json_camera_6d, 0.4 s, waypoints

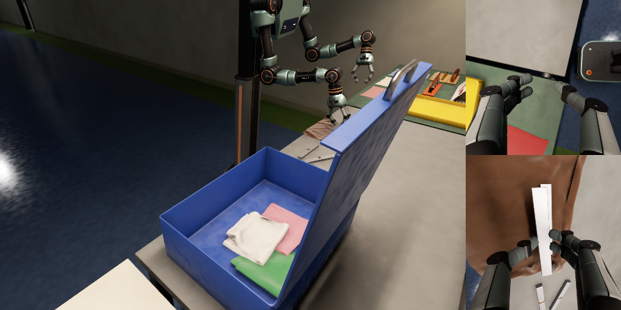R 515 -151 1329, 22 92 32, 67 10 -74, 15, tips 0 -15 145, 12 16 146, -12 17 146. L 749 -436 1591, -9 98 17, -85 -16 51, 34, tips 0 26 145, 12 -25 146, -12 -25 147. Base. Camera 1458, 0 -84 -54
{"right": {"position": [0.515, -0.151, 1.329], "rotation": [0.710, -0.372, 0.597, 0.670, 0.097, -0.736], "gripper": 0.015, "thumb": [0.000, -0.015, 0.145], "index": [0.012, 0.016, 0.146], "middle": [-0.012, 0.017, 0.146]}, "left": {"position": [0.749, -0.436, 1.591], "rotation": [-0.527, 0.095, -0.845, -0.845, -0.164, 0.509], "gripper": 0.034, "thumb": [0.000, 0.026, 0.145], "index": [0.012, -0.025, 0.146], "middle": [-0.012, -0.025, 0.147]}, "base": [0.000, 0.000, 0.000]}

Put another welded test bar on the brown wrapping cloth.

{"right": {"position": [0.522, -0.152, 1.340], "rotation": [0.704, -0.379, 0.601, 0.673, 0.084, -0.735], "gripper": 0.000, "thumb": [0.000, 0.008, 0.133], "index": [0.012, -0.003, 0.138], "middle": [-0.012, -0.004, 0.138]}, "left": {"position": [0.749, -0.436, 1.591], "rotation": [-0.527, 0.094, -0.845, -0.845, -0.163, 0.509], "gripper": 0.034, "thumb": [0.000, 0.027, 0.145], "index": [0.012, -0.025, 0.146], "middle": [-0.012, -0.024, 0.146]}, "base": [0.000, 0.000, 0.000]}
